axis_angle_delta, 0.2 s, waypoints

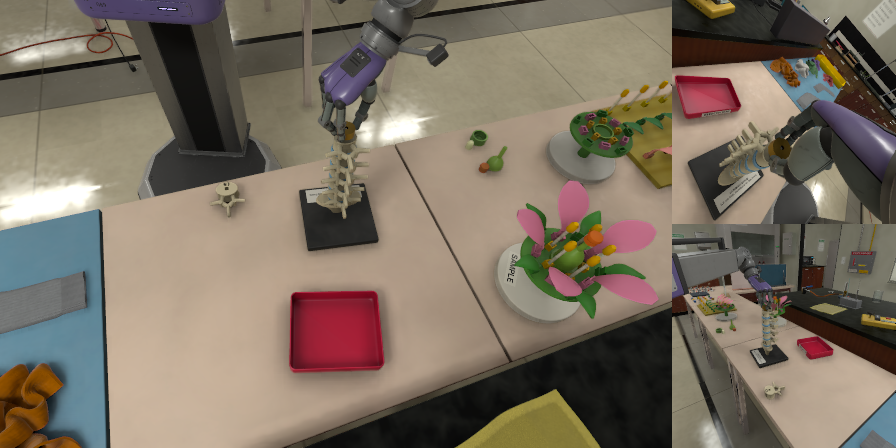R 536 522 1066, 0 0 -100, 61 -79 0, 23, tips 17 28 122, 24 66 123, 5 66 123, -8 30 72, -16 31 62. Base. Camera 1023 482 1551, -51 4 -86, -1 100 6

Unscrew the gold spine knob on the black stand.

position: 0.0 0.0 -0.2; rotation: 0.01 0.01 1.00 27.7; gripper: 0.9; thumb: 0.1 2.5 -1.0; index: -0.2 -1.4 -0.4; middle: 0.0 -1.2 -0.5; ring: 0.0 -0.1 -0.3; little: 0.0 -0.1 -0.3
base: 0.1 0.0 0.0
